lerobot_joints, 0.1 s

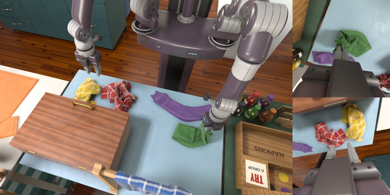R joints 31 18 19 116 0 27 -30, 343 -357 1024, 0 0 -100, -1 -100 0, 39. L joints 4 40 24 102 -2 13 20, 422 215 898, 1 1 -100, 38 -93 -1, 5. Torso joints 795. Base. Camera 816 18 1657, -53 -13 -84, -26 96 1
{"right_j1.pos": 30.7, "right_j2.pos": 18.4, "right_j3.pos": 19.0, "right_j4.pos": 115.8, "right_j5.pos": -0.3, "right_j6.pos": 26.8, "right_j7.pos": -29.7, "right_grip.pos": 42, "left_j1.pos": 3.9, "left_j2.pos": 40.4, "left_j3.pos": 23.7, "left_j4.pos": 102.0, "left_j5.pos": -2.0, "left_j6.pos": 13.3, "left_j7.pos": 20.4, "left_grip.pos": 5, "t1.pos": 794.6, "forward.pos": 0.0, "left.pos": 0.0, "turn_left.pos": 0.0}

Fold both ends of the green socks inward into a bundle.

{"right_j1.pos": 30.7, "right_j2.pos": 18.4, "right_j3.pos": 19.0, "right_j4.pos": 115.8, "right_j5.pos": -0.2, "right_j6.pos": 26.8, "right_j7.pos": -29.7, "right_grip.pos": 42, "left_j1.pos": 2.3, "left_j2.pos": 40.7, "left_j3.pos": 23.2, "left_j4.pos": 101.1, "left_j5.pos": -1.0, "left_j6.pos": 14.3, "left_j7.pos": 19.1, "left_grip.pos": 0, "t1.pos": 794.6, "forward.pos": 0.0, "left.pos": 0.0, "turn_left.pos": 0.0}
